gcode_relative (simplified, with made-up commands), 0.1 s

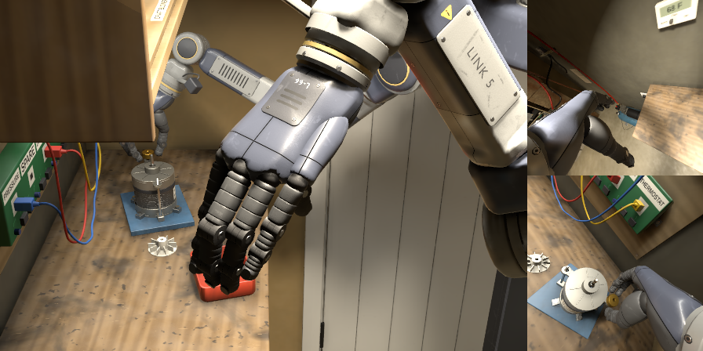R 431 -611 977, -1 0 -100, 99 -11 -1, 29, tips 14 25 124, 24 68 125, 6 69 125, -10 41 62, -21 39 57. L 626 278 1353, 4 -8 -100, -93 -36 -1, 96, tips 15 12 123, 21 -106 124, 4 -106 125, -13 -107 122, -28 -104 102. Base. Camera 851 721 1678, -40 -78 -48, -89 46 0

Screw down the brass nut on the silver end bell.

T1 G91 G1 X0.0 Y-0.4 Z0.0 A0.2 B0.0 C11.3 S19.9
